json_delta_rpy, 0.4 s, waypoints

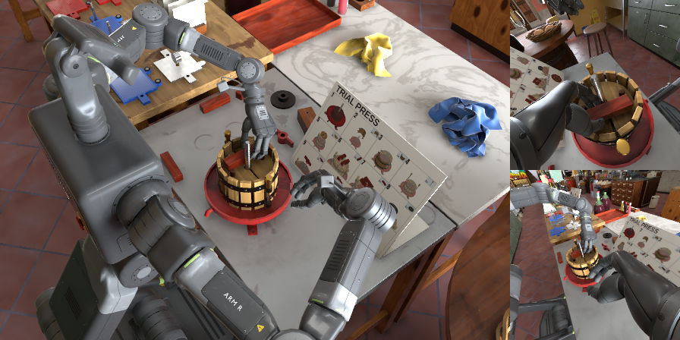R 320 -254 300, -48 48 -74, 71 71 0, 13, tips 15 33 124, 24 61 125, 6 61 126, -10 40 66, -21 39 60. L 382 25 162, -36 -1 -93, -1 100 0, 23, tips 15 -27 124, 24 -65 125, 6 -65 125, -10 -43 56, -22 -42 51. Base. Camera -122 -719 1185, 36 51 -78, 81 -58 0

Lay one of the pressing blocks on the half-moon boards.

{"right": {"position": {"x": 0.2, "y": 0.1, "z": 0.0}, "rotation": {"roll": -0.4, "pitch": -0.1, "yaw": 0.4}, "thumb": {"thumb_x": 0.0, "thumb_y": -0.5, "thumb_z": -0.1}, "index": {"index_x": 0.0, "index_y": 0.1, "index_z": 0.5}, "middle": {"middle_x": 0.0, "middle_y": -0.7, "middle_z": -0.4}, "ring": {"ring_x": -0.1, "ring_y": 0.2, "ring_z": -0.2}, "little": {"little_x": 0.3, "little_y": -0.1, "little_z": 0.1}}, "left": {"position": {"x": -0.8, "y": 1.1, "z": 0.1}, "grip": 0.29, "thumb": {"thumb_x": 0.0, "thumb_y": 2.1, "thumb_z": 0.1}, "index": {"index_x": -0.2, "index_y": -2.4, "index_z": 0.2}, "middle": {"middle_x": 0.1, "middle_y": -2.3, "middle_z": 0.2}, "ring": {"ring_x": 0.7, "ring_y": 0.5, "ring_z": 0.4}, "little": {"little_x": 0.7, "little_y": 0.9, "little_z": 0.8}}, "base": {"forward": 0.2, "left": 0.2, "turn_left": 0.0}}
